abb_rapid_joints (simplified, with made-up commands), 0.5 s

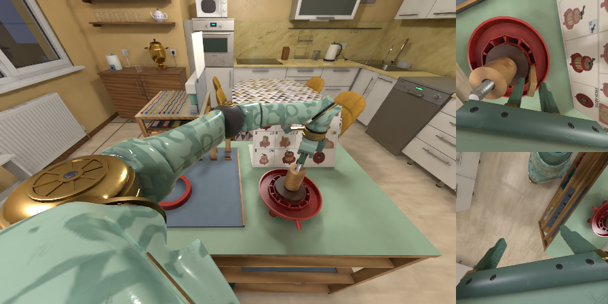R joints 132 59 -93 115 -112 133 -170, 390 -271 378, 0 0 -100, 0 100 0, 110. L joints 91 25 -83 60 -134 111 107, 619 208 158, 0 1 -100, 95 31 0, 30. Torso joints 309. Base. Head 50 40. Camera 133 65 564, 49 59 -64, 76 -64 0
T_ROB_R: MoveAbsJ [131.8,59.0,-93.5,115.3,-111.9,132.9,-169.6], v10, fine, tool0;
T_ROB_R: g_MoveTo 110.0;
T_ROB_L: MoveAbsJ [91.4,24.9,-82.6,59.9,-133.9,111.0,106.7], v10, fine, tool0;
T_ROB_L: g_MoveTo 29.9;
Set_torso [308.9];
Set_base [0.0,0.0,0.0];
Set_head [49.9,40.0];

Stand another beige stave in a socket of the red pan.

T_ROB_R: MoveAbsJ [131.8,58.9,-93.5,115.3,-111.9,132.9,-169.5], v10, fine, tool0;
T_ROB_L: MoveAbsJ [94.8,36.1,-82.5,70.5,-133.0,115.9,108.8], v150, fine, tool0;
Set_base [0.1,0.0,0.0];
